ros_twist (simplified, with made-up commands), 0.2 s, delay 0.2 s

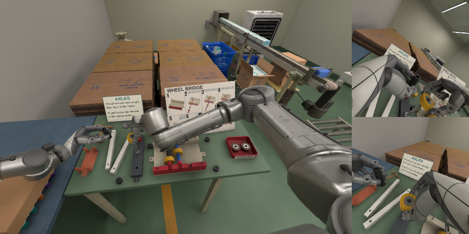R 570 107 158, -5 42 -91, 99 11 0, 29, tips 13 18 134, 17 77 135, 7 49 68, -11 47 60. L 573 212 193, 19 -94 -30, -98 -20 0, 12, tips 16 -36 134, 26 -63 135, 7 -65 135, -11 -47 60. Base. Camera 137 -12 664, 71 -13 -69, -18 -98 0

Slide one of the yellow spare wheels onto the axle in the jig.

right_twist: {linear: {x: 0.005, y: 0.000, z: -0.123}, angular: {x: 0.00, y: 0.00, z: 0.00}}
right_gripper: {position: 0.013}
right_thumb: {thumb_x: 0.000, thumb_y: 0.000, thumb_z: 0.000}
right_index: {index_x: 0.000, index_y: 0.000, index_z: 0.000}
right_middle: {middle_x: 0.000, middle_y: 0.000, middle_z: 0.000}
right_ring: {ring_x: 0.000, ring_y: 0.000, ring_z: 0.000}
left_twist: {linear: {x: 0.000, y: 0.000, z: 0.000}, angular: {x: 0.00, y: 0.00, z: 0.00}}
left_gripper: {position: 0.001}
left_thumb: {thumb_x: 0.000, thumb_y: 0.000, thumb_z: 0.000}
left_index: {index_x: 0.000, index_y: 0.000, index_z: 0.000}
left_middle: {middle_x: 0.000, middle_y: 0.000, middle_z: 0.000}
left_ring: {ring_x: 0.000, ring_y: 0.000, ring_z: 0.000}
cmd_vel: {linear: {x: 0.000, y: 0.000}, angular: {z: 0.00}}
